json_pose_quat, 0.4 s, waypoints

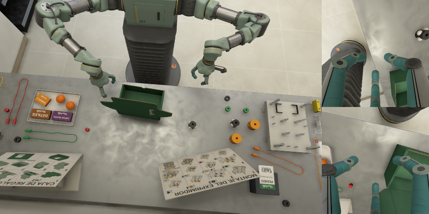R 501 -212 142, 0 0 -100, 33 94 1, 83, tips 0 -49 146, 43 25 147, -43 25 147. L 416 311 160, 14 -1 -99, 96 26 13, 44, tips 0 30 147, 26 -15 147, -26 -15 147. Base. Camera 912 102 1149, -30 0 -95, -7 100 2
{"right": {"position": [0.501, -0.212, 0.142], "rotation": [0.001, 0.169, 0.986, 0.003], "gripper": 0.083, "thumb": [0.000, -0.049, 0.146], "index": [0.043, 0.025, 0.147], "middle": [-0.043, 0.025, 0.147]}, "left": {"position": [0.416, 0.311, 0.160], "rotation": [0.057, 0.607, 0.791, 0.037], "gripper": 0.044, "thumb": [0.000, 0.030, 0.147], "index": [0.026, -0.015, 0.147], "middle": [-0.026, -0.015, 0.147]}, "base": [0.000, 0.000, 0.000]}

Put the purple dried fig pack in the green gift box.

{"right": {"position": [0.497, -0.280, 0.140], "rotation": [0.000, 0.398, 0.917, 0.002], "middle": [-0.042, 0.025, 0.147]}, "left": {"index": [0.027, -0.015, 0.147]}}
